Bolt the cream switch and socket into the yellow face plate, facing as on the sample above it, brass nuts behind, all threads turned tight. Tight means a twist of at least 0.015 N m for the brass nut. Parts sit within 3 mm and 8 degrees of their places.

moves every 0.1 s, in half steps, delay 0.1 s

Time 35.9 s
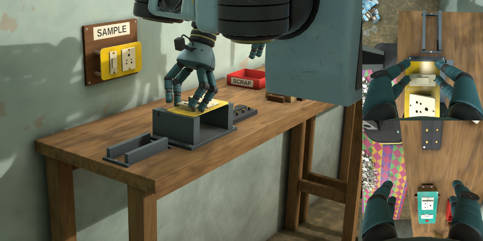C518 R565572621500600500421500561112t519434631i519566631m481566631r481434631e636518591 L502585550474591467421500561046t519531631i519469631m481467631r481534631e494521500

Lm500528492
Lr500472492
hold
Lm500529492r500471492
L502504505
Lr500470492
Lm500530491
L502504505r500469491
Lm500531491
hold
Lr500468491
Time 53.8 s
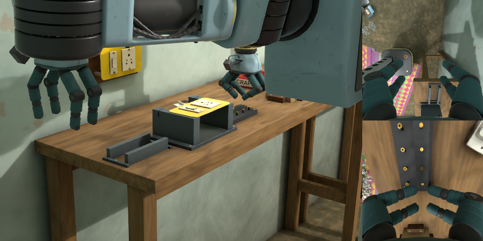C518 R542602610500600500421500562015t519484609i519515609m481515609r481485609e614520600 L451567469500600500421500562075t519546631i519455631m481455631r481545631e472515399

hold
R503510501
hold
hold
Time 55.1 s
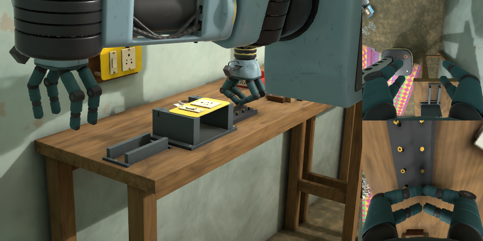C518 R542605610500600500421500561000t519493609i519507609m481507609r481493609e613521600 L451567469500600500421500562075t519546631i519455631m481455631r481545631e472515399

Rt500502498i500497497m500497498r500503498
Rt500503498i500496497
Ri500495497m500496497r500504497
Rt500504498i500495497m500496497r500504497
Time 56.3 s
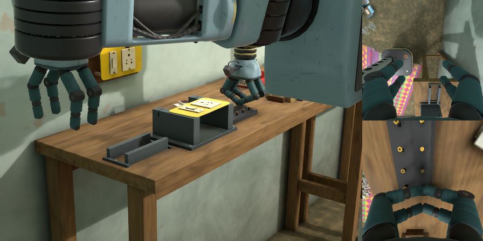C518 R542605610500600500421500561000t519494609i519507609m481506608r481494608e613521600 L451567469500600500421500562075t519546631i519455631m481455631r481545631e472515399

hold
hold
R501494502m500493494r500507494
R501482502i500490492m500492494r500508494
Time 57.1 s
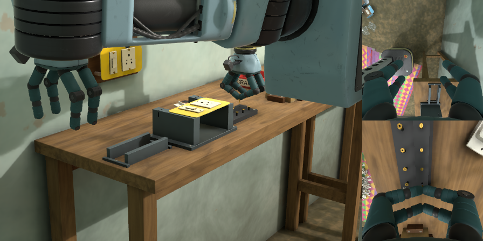C518 R541597609500600501421499561000t519494609i519507609m481505608r481495608e615518600 L451567469500600500421500562075t519546631i519455631m481455631r481545631e472514399

R439428420
R424436400
R415452386
R412468379
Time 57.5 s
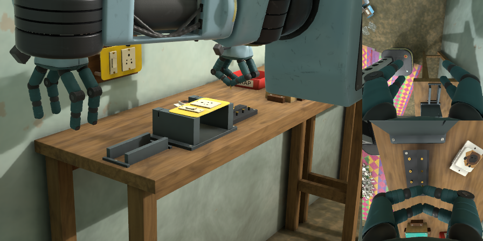C518 R529586595501600500421500561000t519494609i519507609m481505608r481495608e606515601 L451567469500600500421500562075t519546631i519455631m481455631r481545631e472514399

R414484378e365478496
R420496382e366482489
R436508404e379486483
R452514429e401496482
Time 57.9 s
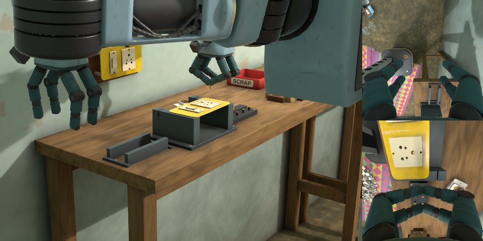C518 R516584576501600500421501561000t519494609i519507609m481505608r481495608e590513601 L451567469500600500421500562075t519546631i519455631m481455631r481545631e472515399

R473512457
hold
hold
hold
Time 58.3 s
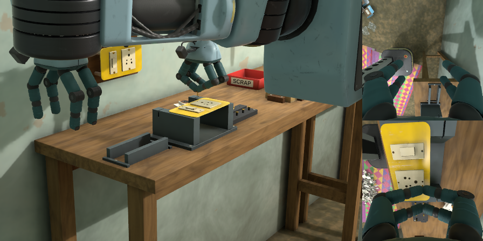C518 R512586570501600500421501561000t519494609i519507609m481505608r481495608e584513600 L451567469500600500421500562075t519546631i519455631m481455631r481545631e472514399

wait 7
R503502503
hold
hold
R503504503
R503510503
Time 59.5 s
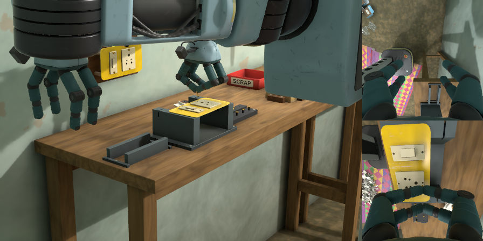C518 R512586570500600499421501561000t519494609i519507609m481505608r481495608e584513600 L451567469500600500421500562075t519546631i519455631m481455631r481545631e472514399

R503514503
R503516501
R503516501501500502500
R503514501
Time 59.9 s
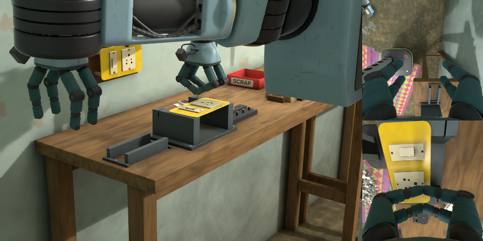C518 R512588571500600499421501561000t519494609i519507609m481505608r481495608e584514600 L451567469500600500421500562075t519546631i519455631m481455631r481545631e472514399

R503512501
R501510502
R501510502
R501512502
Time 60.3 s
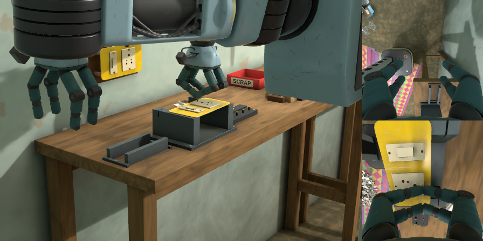C518 R512589571500600500421500561000t519494609i519507609m481505608r481495608e584515600 L451567469500600500421500562075t519546631i519455631m481455631r481545631e472514399

R503512501
hold
hold
hold
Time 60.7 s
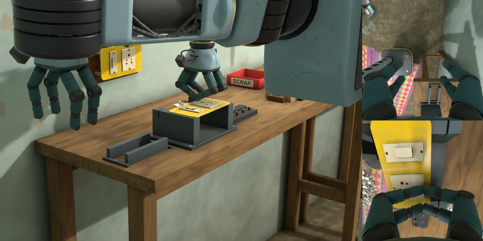C518 R512591571500600500421500561000t519494609i519507609m481505608r481495608e584515600 L451567469500600500421500562075t519546631i519455631m481455631r481545631e472514399

hold
Rt500504498i500494496m500495497r500505497
Rt500501499i500499499m500499499r500501499
Rt500498500i500502500m500502500r500498500
Rt500494500i500506500m500506500r500494500
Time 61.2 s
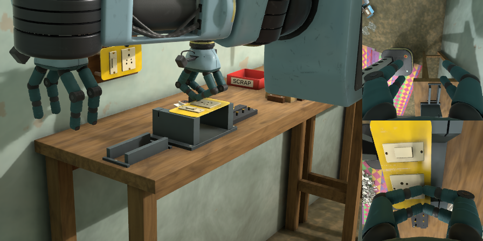C518 R512591570500600500421500561000t519494609i519507609m481507609r481494609e584515600 L451567469500600500421500562075t519546631i519455631m481455631r481545631e472514399

Rt500491500i500508500m500508500r500492500
hold
hold
hold
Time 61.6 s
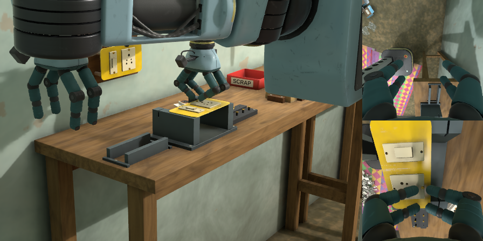C518 R512591570500600500421500561013t519485609i519515609m481514609r481486609e584515600 L451567469500600500421500562075t519546631i519455631m481455631r481545631e472514399

R503498503
R503490503
R507480506
R516470517r500499500
R533468540
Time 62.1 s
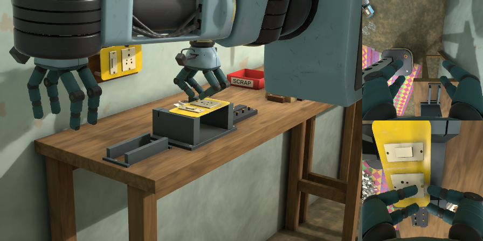C518 R512588571500600500421500561014t519485609i519515609m481514609r481486609e585514600 L451567469500600500421500562075t519546631i519455631m481455631r481545631e472514399

R557476575
R579488605
R596500624
R598520625
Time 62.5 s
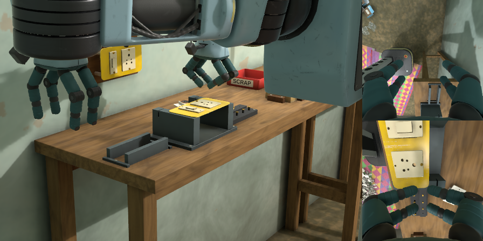C518 R523585585499600500421500561014t519485609i519515609m481514609r481485609e600514601 L451567469500600500421500562075t519546631i519455631m481455631r481545631e472514399

R589554614e559510496
R574580594
R555588570
R537574545
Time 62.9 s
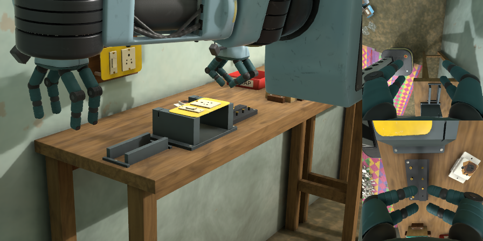C518 R535594602500600499421500561014t519485609i519515609m481514609r481485609e611517601 L451567469500600500421500562075t519546631i519455631m481455631r481545631e472515398

R521548523
hold
R506510504
R503506503500502500500
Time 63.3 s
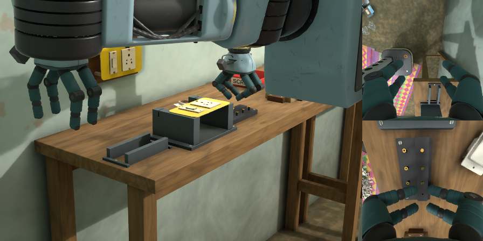C518 R537600604500600500421500561014t519485609i519515609m481514609r481485609e611519601 L451567469500600500421500562075t519546631i519455631m481455631r481545631e472515398

R503504501
hold
R503502501500500500500
hold
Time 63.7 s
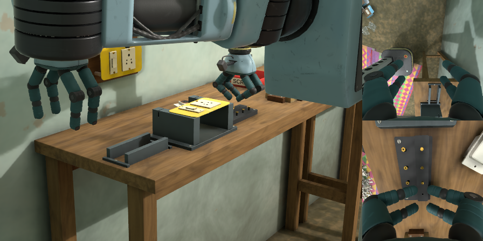C518 R537600604500600500421500562014t519485609i519515609m481514609r481485609e611519600 L451567469500600500421500562075t519546631i519455631m481455631r481545631e472515399

hold
R500512500
R500524500
R500528500
R500524500500498500500
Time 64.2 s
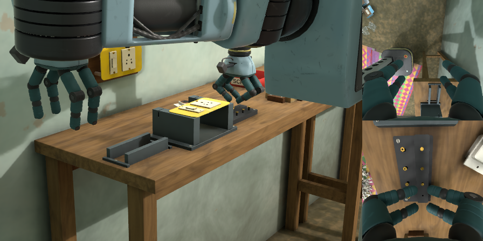C518 R537603604500600500421500562014t519485609i519515609m481514609r481485609e610520601 L451567469500600500421500562075t519546631i519455631m481455631r481545631e472515399

R502516499
R503510501
hold
hold
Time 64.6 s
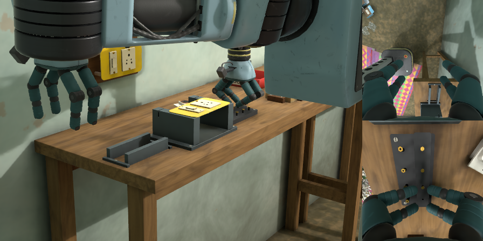C518 R537605604500600500421500561014t519485609i519515609m481514609r481485609e609520601 L451567469500600500421500562075t519546631i519455631m481455631r481545631e472515399

hold
hold
hold
R500502500
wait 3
Rt500505500i500495499m500495500r500505500
hold
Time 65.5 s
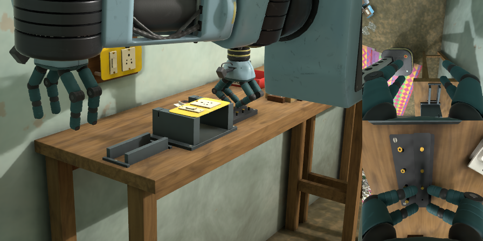C518 R537605604500600500421500561013t519486609i519515609m481514609r481485609e609520601 L451567469500600500421500562075t519546631i519455631m481455631r481545631e472515399

Rt500505500i500495499
Rt500505500i500495500m500495500r500505500
Rt500505500i500495500m500495500r500505500
Rt500505500
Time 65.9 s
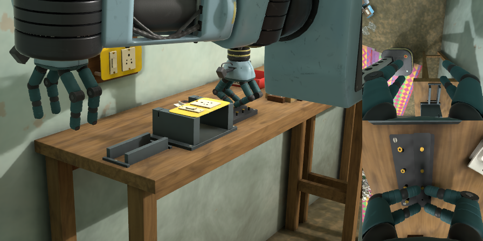C518 R537605604500600500421500561002t519491609i519509609m481509609r481490609e609520601 L451567469500600500421500562075t519546631i519455631m481455631r481545631e472515399

Rt500504500i500496500m500496500r500505500
Rt500502499i500498499m500498499r500502499
Ri500497498m500497498r500503498
Rt500503498i500495497m500495497r500504497
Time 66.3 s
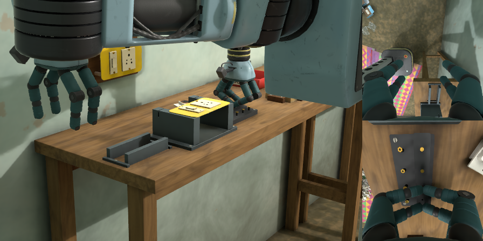C518 R537605604500600500421500561000t519494610i519507610m481506609r481493609e609520601 L451567469500600500421500562075t519546631i519455631m481455631r481545631e472515399

Rt500505496i500492494m500492494r500508494
Rt500507495i500490493m500490493r500510493
Rm500491493
R503494501r500509493
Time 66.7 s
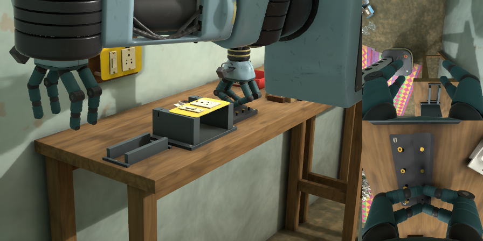C518 R537605604500600500421500561000t519495609i519507609m481505609r481494609e609520601 L451567469500600500421500562075t519546631i519455631m481455631r481545631e472515399

R503484501i500490492
R503470501
R499456498
R486438482
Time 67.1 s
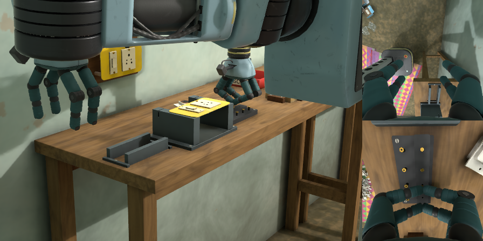C518 R537600604500600500421500561000t519495609i519507609m481505609r481494609e611519601 L451567469500600500421500562075t519546631i519455631m481455631r481545631e472515399

R472422460
R454420430
R446428406e426464506
R451450382
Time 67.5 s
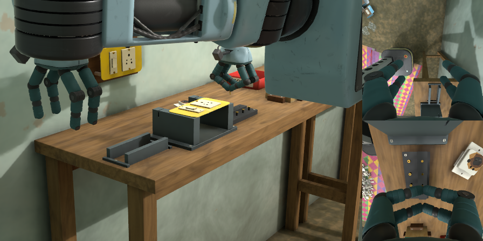C518 R530588595500600500421500561000t519495609i519507609m481505609r481494609e607516601 L451567469500600500421500562075t519546631i519455631m481455631r481545631e472515399

R464472367
R477490362
R482500368
R482510394
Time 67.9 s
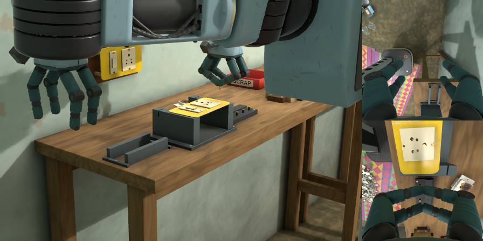C518 R525584576500600501421500561000t519495609i519507609m481505609r481494609e598513601 L451567469500600500421500562075t519546631i519455631m481455631r481545631e472515399

R481514426
R484514459
hold
R499506494
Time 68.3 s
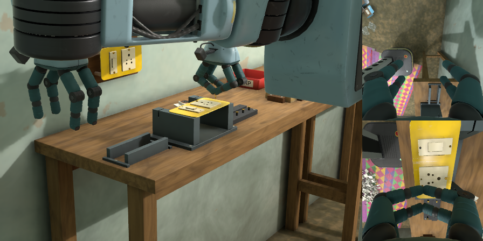C518 R522586564500600500421500561000t519495609i519507609m481505609r481494609e591514601 L451567469500600500421500562075t519546631i519455631m481455631r481545631e472515399

hold
hold
hold
hold
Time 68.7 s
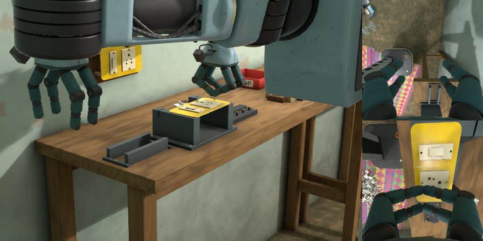C518 R521586563500600500421500561000t519495609i519507609m481505609r481494609e590514601 L451567469500600500421500562075t519546631i519455631m481455631r481545631e472515399

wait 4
R503500503
hold
hold
R503502503
hold
hold
R503504503
R505510502500502500500
R505514502
R505516502
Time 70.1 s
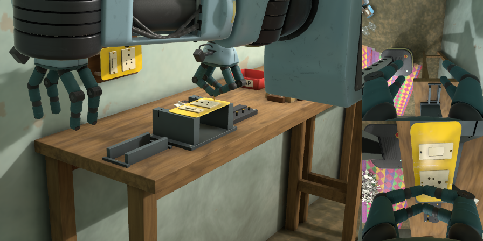C518 R522587563500600500421500562000t519495609i519507609m481505609r481494609e591514601 L451567469500600500421500562075t519546631i519455631m481455631r481545631e472515399

R503516501
R503514501
R503512501
R503510501
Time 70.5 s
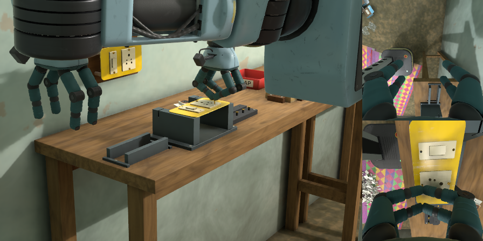C518 R522589563500600500421500562000t519495609i519507609m481505609r481494609e590515601 L451567469500600500421500562075t519546631i519455631m481455631r481545631e472515399

R501510502
R501512502e459492492
R503512501
hold
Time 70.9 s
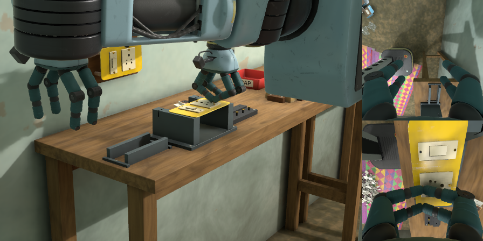C518 R521590563500600500421500562000t519495609i519507609m481505609r481494609e589515601 L451567469500600500421500562075t519546631i519455631m481455631r481545631e472515399

hold
hold
hold
hold
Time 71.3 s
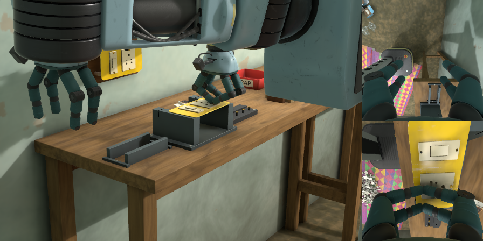C518 R522591563500600500421500562000t519495609i519507609m481505609r481494609e589515601 L451567469500600500421500562075t519546631i519455631m481455631r481545631e472515399

Rt500503497i500494495m500495496r500505496
Rt500501500i500499500m500499500r500501500
Rt500498500i500502500m500502500r500498500
Rt500493500i500506500m500506500r500494500
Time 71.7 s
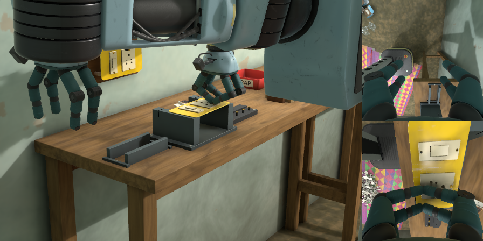C518 R522591563500600500421500562000t519494610i519507610m481506609r481493609e589515601 L451567469500600500421500562075t519546631i519455631m481455631r481545631e472515399

Rt500491500i500508500m500509500r500492500
Rr500493500
Rt500496500
hold
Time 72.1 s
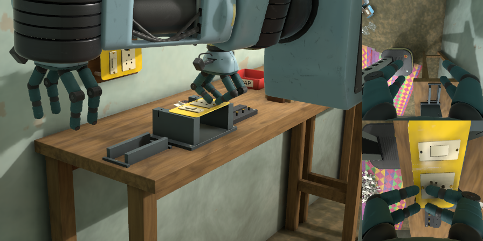C518 R522591563500600500421500562013t519485610i519515610m481514609r481486609e589515601 L451567469500600500421500562075t519546631i519455631m481455631r481545631e472515399

R503498503
R503492503
R503482507
R505470517
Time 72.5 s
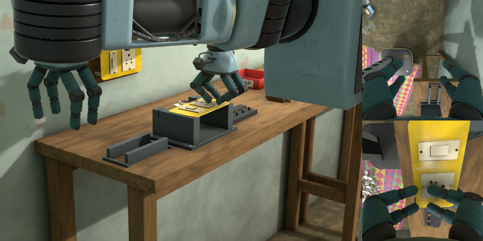C518 R522589563500600500421500562014t519485609i519515610m481515609r481485609e590514601 L451567469500600500421500562075t519546631i519455631m481455631r481545631e472515399

R512468543
R520476581
R529488616
R534502638
